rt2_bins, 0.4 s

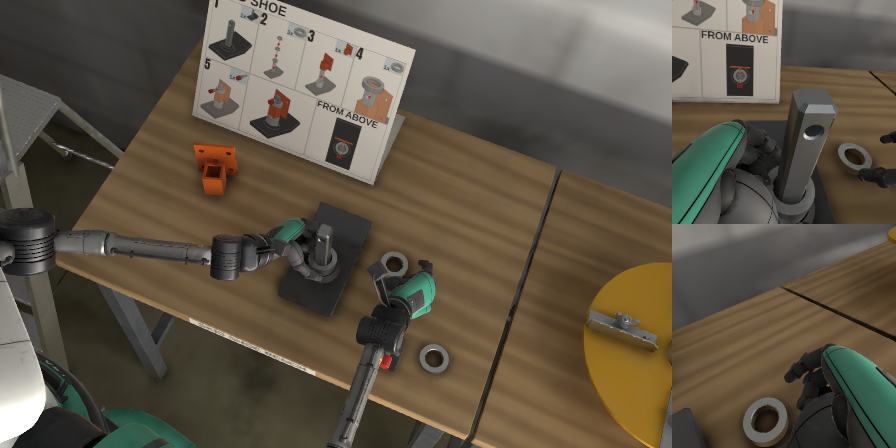R 646 -262 43, 45 56 -69, 78 -62 0, 52, tips 15 1 125, 15 92 126, 6 44 74, -10 40 66, -21 39 60. L 574 -128 56, 25 -64 -73, -93 -36 -1, 46, tips 15 -5 124, 15 -88 126, 6 -43 72, -10 -40 63, -22 -39 56. Base. Camera 48 -449 1344, 41 23 -88, 57 -82 5

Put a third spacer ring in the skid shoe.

0 137 140 108 126 129 128 125 128 131 128 128 125 128 128 128 128 128 128 128 128 128 128 118 178 157 126 131 131 108 128 131 128 128 125 128 128 128 130 128 128 129 128 128 129 128 128 128
